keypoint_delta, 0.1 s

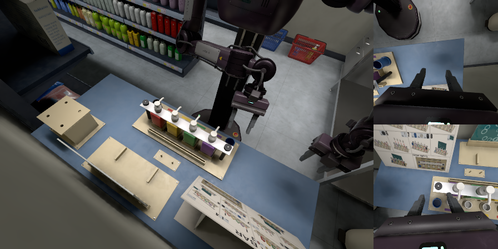R 215 512 320, -17 87 -47, -94 0 34, 56. L 451 533 193, 0 100 0, 73 0 -68, 51. Base. Camera 719, 4 84 54, 100 -4 0

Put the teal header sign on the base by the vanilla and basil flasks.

R497502495500501500500501500 L496502495502501501502500501 B534499500
